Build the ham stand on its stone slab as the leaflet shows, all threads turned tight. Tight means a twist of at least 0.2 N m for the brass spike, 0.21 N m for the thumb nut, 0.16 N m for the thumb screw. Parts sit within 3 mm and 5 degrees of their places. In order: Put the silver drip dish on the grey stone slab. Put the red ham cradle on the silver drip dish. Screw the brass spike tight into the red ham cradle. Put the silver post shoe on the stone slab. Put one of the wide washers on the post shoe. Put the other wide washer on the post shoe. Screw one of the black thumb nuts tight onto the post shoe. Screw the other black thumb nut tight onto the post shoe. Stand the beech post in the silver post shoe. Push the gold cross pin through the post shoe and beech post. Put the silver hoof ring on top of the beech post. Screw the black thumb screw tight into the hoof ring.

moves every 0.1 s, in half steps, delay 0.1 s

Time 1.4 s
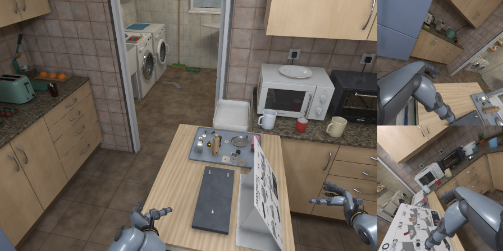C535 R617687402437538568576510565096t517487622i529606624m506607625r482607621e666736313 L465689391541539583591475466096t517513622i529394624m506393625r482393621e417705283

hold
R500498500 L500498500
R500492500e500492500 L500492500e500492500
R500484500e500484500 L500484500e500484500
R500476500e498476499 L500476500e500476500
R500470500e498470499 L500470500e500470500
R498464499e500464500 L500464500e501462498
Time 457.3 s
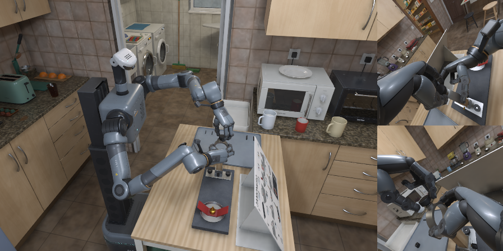C535 R538699487520531593598499480061t517507624i527585625m506585625r486543557e424730449 L538684489499600501431499572028t517475623i526430625m506431624r487459564e496657591

L502498497501384498500t500496501m500503501e460468414
L501498498501412498500i500505500m500504500
L498498499501498498500t501493498i500503499
L498500503500576500500t503480493i499508497m500508496r500500498
L500500510499610502500t504470488i499513495m500513494r500500497
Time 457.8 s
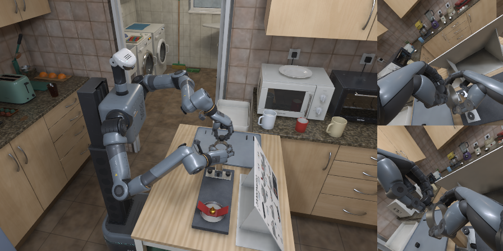C535 R537699485520531593598499480061t517507624i527585625m506585625r486543557e424729449 L538684487499600501401499511024t517474624i525434625m506434625r487459566e491652578

L500500510499618502500t503470488i499515495m500514494e528530568
L499498502500614500500i499516495m500515494r500500497e516528540
L498498496498608499500t502477492i499512497m500511496
L500498497499606502500t501492498i500504499m500504499r500500501
L502498504499600502500t500501500i500499500m500499500
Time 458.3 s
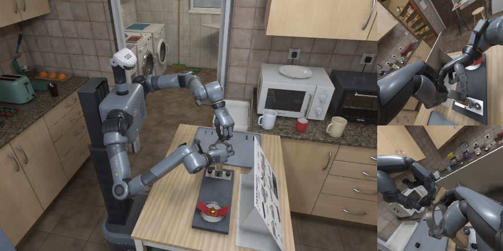C535 R538699486520531593598499480061t517507624i527585625m506585625r486543557e424729449 L538684489500600501457499590021t517471623i525434624m506434624r487459562e497659591

L502498504497542500500t500501500i500499500
L497498500500462500500t500501500i500498500m500498500
Rt502535494i499481498 L497500500503412500500t500501500i500498500m500498500e507478546
L497500500501396498500
L498500499501394498500t500501500
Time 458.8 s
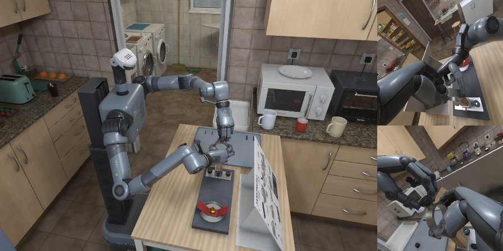C535 R538699486520531593598499480061t517507624i527585625m506585625r486543557e424729449 L538684489499600501465499594026t517474623i526431624m506431624r487459564e497660591

L501500496501388498500i500501500
L500502493501384498500t500497500i500503500m500503500r500500503
L502500494500382497500t500496500i500504500m500505500e460472414
L501498498500410497500t500501500i500504500
L499498502500498500500t500499500i500499500m500501500
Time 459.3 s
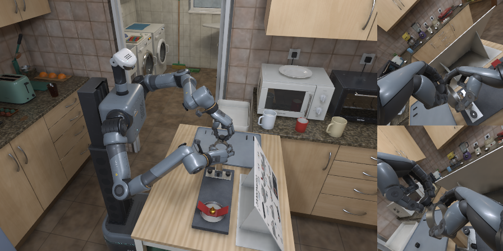C535 R538699486520531593598499480061t517508624i527585625m506586625r486543557e424729449 L538684488499600500401499517025t517474624i525433624m506433624r487459566e491651580

L498500503502578501500t502484496i500505499m500505498r500500499
L501500508500612500500t503472491i499511497m500510496r500500497e536520581
L501500508499618502500t504467487i499516495m500514494
L499500502499614502500t503469487m500515493r500500497
L498500496499606502500t502477492i499512496m500511495
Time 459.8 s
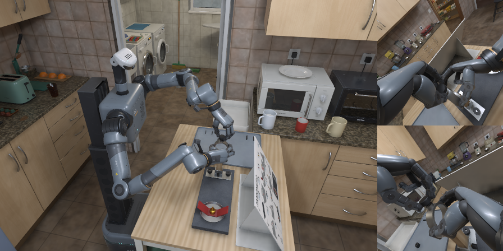C535 R538699487520531593598499480061t517507624i527585625m506585625r486543557e424729449 L538684489499600501425499566021t517471623i525433624m506434624r487459564e496655590

L500500497497586500500t501492498i500504499m500504499r500500501
L500500503497564500500t500501500i500499500m500499500
L500500503500536500500t500502500i500499500m500499500
L499500502500512500500t500502500i500498500m500498500
Lt500502500i500498500m500498500
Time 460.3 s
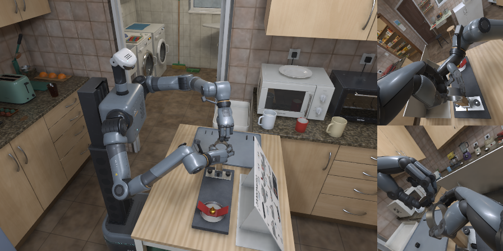C535 R538699486520531593598499480061t517507624i527585625m506585625r486543557e424729449 L538684489499600500484500599024t517473623i525432624m506433624r487459564e497661589

Lt500502500i500497500m500497500
L502500501500494500500i500499500
L502498501502458501500m500498500r500500501e501482520
L501498498503420500500t500502500
L497498498501402498500r500500502
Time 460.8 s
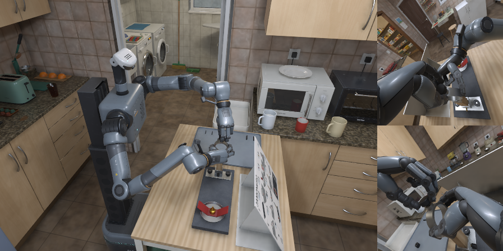C535 R538699486520531593598499480061t517507624i527585625m506585625r486543557e424729449 L538684489499600501473499596030t517475623i526429624m506429625r487459565e497660590

L498500496498398499500i500499500
L501500496498398499500
L502500497501398498500t500498500i500502500m500503500e472468439
L502500497501398498500t500496500i500504500m500505500
L500498497501412498500i500504500m500505500
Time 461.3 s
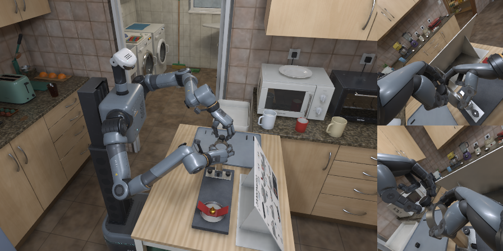C535 R538699486520531593598499480061t516507624i527585625m506585625r486543557e424729449 L538684488499600500407499536031t517477623i526429624m506429625r487459566e493652585

L498500499500488500500t500501500i500504500m500505500
L499500502502570501500t500499500i500499500m500501500e527506560
L500502510500610503500t501487497i500505499m500505498r500500499
L500500510499618502500t502474492i499511497m500511495r500500497
L498500503497614500500t503468488i499517495m500515493
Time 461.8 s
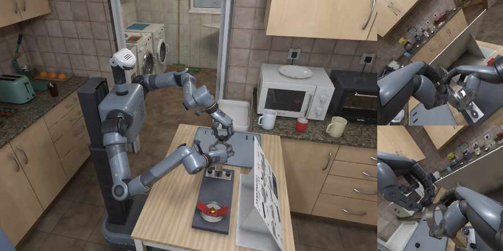C535 R537699486520531593598499480061t516507624i527585625m506585625r486543557e424729449 L538684488500600501411499545023t517473623i525432624m506435624r487459566e494652586

L498500496499610502500t503474490i499514495m500513494r500500498
L500500497499604502500t501490497i500506498m500505498r500500501
L502498501499602502500t500501500i500499500m500499500r500500502
Lt500502500i500498500
L499500502500478500500t500502500i500498500m500498500e503488519
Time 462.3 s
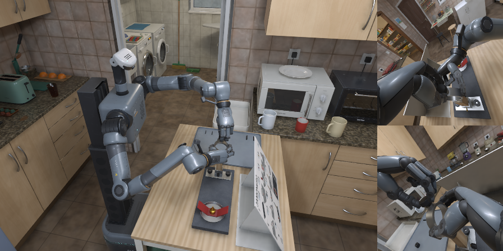C535 R538699486520531593598499480061t516507624i527585625m506585625r486543557e424729449 L538684489499600501490499599023t517472623i525432624m506434624r487459565e496661587

L497500500501418498500t500502500i500498500m500498500
L496500502501398498500t500502500i500498500m500498500
L498500499498394499500i500499500
L501502496500390500500
L500500493501386498500t500499500i500502500m500502500r500501501e471462443
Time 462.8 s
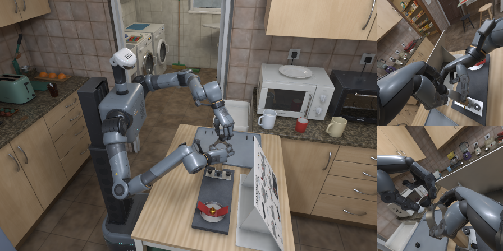C535 R538699487520531593598499480061t516507624i527585625m506585625r486543557e424729449 L538684489499600501435499576029t517475623i526429624m506431624r487459565e496655592

L502498494501382498500t500497500i500504500m500505500
L501498498501398498500r500500501
L500500500501480498500t500502500i500504500e491494482
L499502502500566500500t501500500i500499500m500501499
L500502510499608502500t501487498i500505499m500506498r500500499
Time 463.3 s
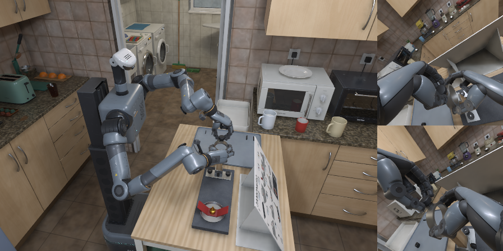C535 R537699485520531593598499480061t516507624i527585625m506585625r486543557e424729449 L538684487499600500400499507025t517475623i525433624m506434625r487460567e489649578

L500500510499616502500t502474492i499511496m500511495r500500497e531530571
L499500502500612500500t503468487i499517494m500515493e519532543
L498500496500610500500t503474490i499514495m500513494r500500498
L500498497499606502500t501490497i500506499m500506498r500500501
L502498501499604502500t500502500i500499500m500499500r500500502
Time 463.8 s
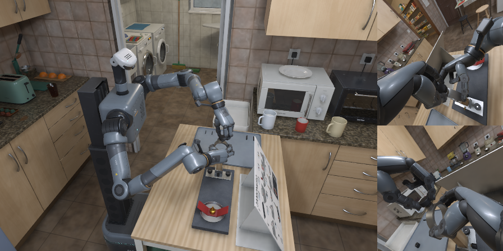C535 R537699486520531593598499480061t516507624i527585625m506585625r486543557e424729449 L538684489500600501454499589020t517471623i525433624m506436624r487460564e497657592

L499498504497556500500t500502500i500498500
L497498500498476499500t500502500i500498500m500498500
L497500500501418498500t500502500i500497500m500498500e508476547
L497500500503398500500t501502500m500498500
L500500500501394498500i500499500m500498500
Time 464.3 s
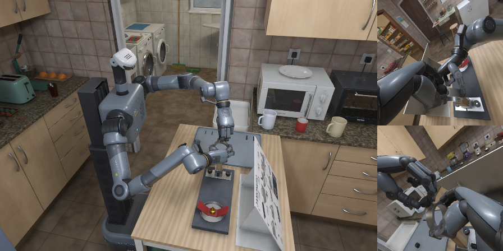C535 R538699486520531593598499480061t516507624i527585625m506585625r486543557e424729449 L538684489499600501469499595027t517475623i526430624m506433624r487460566e497658591

Rt504535494i499481498m499483497 L501502496501390498500t500501500m500499500
L501502496501384498500t499499501i500501501m500502501r500500501e471460443
L501500496501382498500t499497500i500504500m500504500
L501498498500398497500t500496500i500505500m500505500
L500500500501480498500t501500500i499506500m500503500
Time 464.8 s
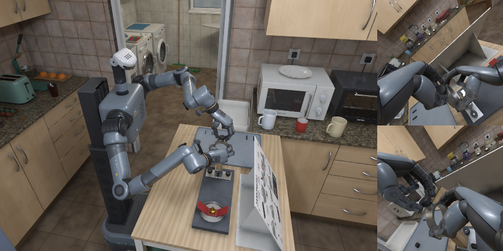C535 R538699486520531593598499480061t517507624i527585625m506585625r486543557e424729449 L538684488499600500402499521027t517475623i526430625m506433625r487460566e491649581

L500500503501566498500t502489498i500505499m500506498r500500499e526504557
L500502510500608500500t502476493i499510497m500512495r500500497
L499500512499616502500t502466487i499514495m500515493
L499500504499614502500t502470488r500500497
L500500497499610502500t502474491i499513496m500514494r500500498
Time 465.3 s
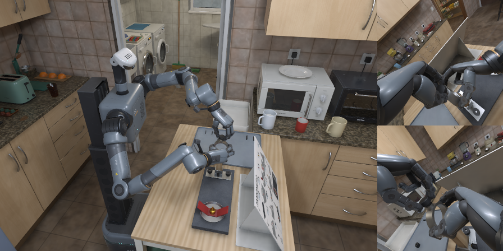C535 R538699487520531593598499480061t517507624i527585625m506585625r486543557e424729449 L538684489500600501422499562020t517472623i525435624m506435625r487460564e495652590

L500500497499592502500t501489497i500505499m500506498r500500499e504526491
L500500500497568500500t500501500i500499500m500499500r500500502
L500500503499540502500t500501500i500499500r500500502
L500500503500516500500t500502500i500499500m500499500
Lt500502500i500498500m500498500
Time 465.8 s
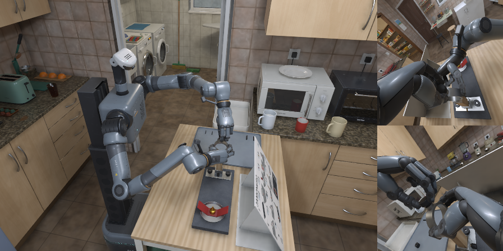C535 R538699486520531593598499480061t517507624i527585625m506585625r486543557e424729449 L538684489499600500484500599024t518473623i525433625m506434625r487460564e496659589

Lt500503500i500497500m500497500
Li500497500m500497500
L500500500500496500500t500501500
L500500500502466501500t499501500m500498500r500500501
L498500499502426501500r500500502
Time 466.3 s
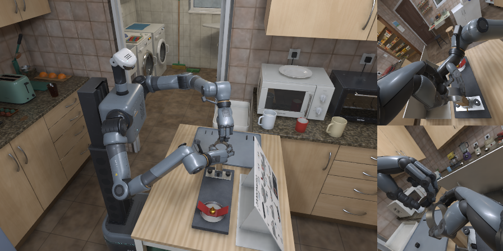C535 R538699486520531593598499480061t517507624i527585625m506585625r486543557e424729449 L538684489500600500484500599030t518476623i526429625m506430625r487460564e497659589

L497500498500404500500
L497500498500400497500t500501500e486458495
L500500497500398497500
L502498497500398500500t500499501i500502500m500503500
L502500497500398500500t500496501i499506500m500506500e466476420
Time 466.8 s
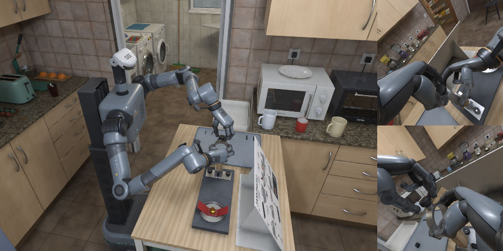C535 R538699486520531593598499480061t517507624i527585625m506585625r486543557e424729449 L538684489500600501417499556032t517477623i526429625m506429625r487460566e494651589

L501500498501404498500t500495500
L498498499501470498500i500503500m500502500
L497500500500556500500t501492498i500502499m500503498
L500500507499606502500t502483495i499507497m500507496r500500497e540514586
L500500510499618502500t502475491i499512496m500512495
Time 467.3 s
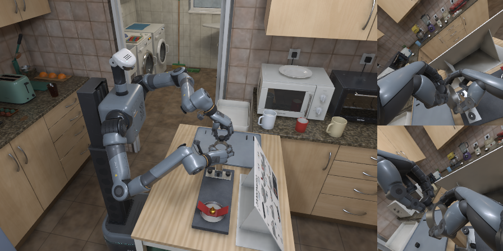C535 R537699485520531593598499480061t517507624i527585625m506585625r486543557e424729449 L538684487500600501402500520024t517474624i525433625m506434625r487460566e491648581

L499500504499614502500t502471489i499515495m500514494r500500497
L497498498499610502500t502471489i499515495r500500497
L500498497499606502500t501486496i499507498m500507498r500500499
L502498501499604502500t500501500i500499500m500500501r500500502
L502498504499572502500t501501500m500499500r500500502
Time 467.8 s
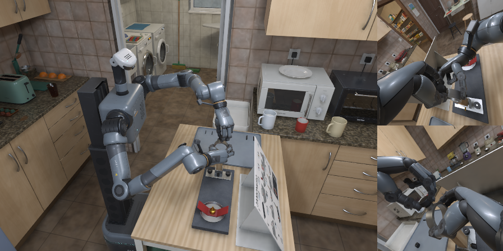C535 R538699486520531593598499480061t517507624i527585625m506585625r486543557e424729449 L538685489500600501468499595021t517471623i525434624m506434624r487460562e497658591

L499500502500494500500t500502500i500498500m500498499e500492507
L496500499501426498500t500502500i500498500m500498499e507472546
L496500502501400498500t500502500i500498500m500498500
L497500500498396499500
L501500496500390500500
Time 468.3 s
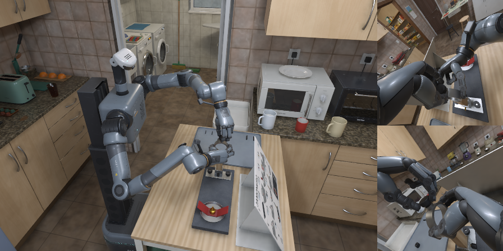C535 R537699486520531593598499480061t517507624i527585625m506585625r486543557e424729449 L538684489499600501454499589028t518475623i526431624m506431624r487460564e496655592

L502500494500386500500t499499500m500501500r500500503
L502500494501384498500t499495500i500504500m500504500e461466419
L502498497501388498500
L498498499501460498500t500501500i500504500m500504500
L497502500500552500500t501497499i500501500m500501500
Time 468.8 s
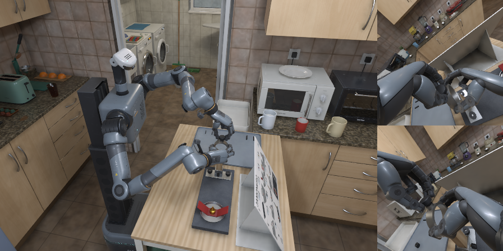C535 R538699486520531593598499480061t517507624i527585625m506585625r486543557e424729449 L538684488499600500400499506025t516474624i525433624m506433624r487460567e488647578

L500502507499604502500t502483495i500506498m500506497r500500498e540516586
L499500512499616502500t503470490i499512496m500511495r500500497
L498500506499614502500t503466487i499516495m500514494
L498500496499612502500t503470488r500500497
L500500497499606502500t501486496i499508498m500507498r500500499
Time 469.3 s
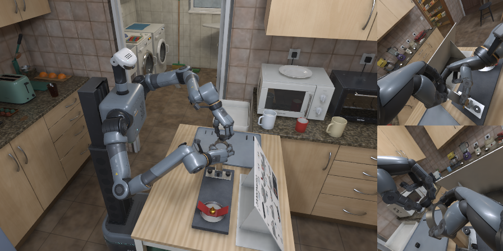C535 R538699487520531593598499480061t517507624i527585625m506585625r486543557e424729449 L538684489499600501434499575020t517470623i525433624m506435624r487459564e496652592

L502498501500602500500t500501500i500499500m500501500r500500502
L500500503498570499500t500502500m500499500r500500502
L499500502498494499500t500502500i500498500m500498500e501492508
L497500500500428500500t500502500i500498500m500498500e505470545
Rt502535494i499482498m499483497 L497500500500400500500i500498500m500498500
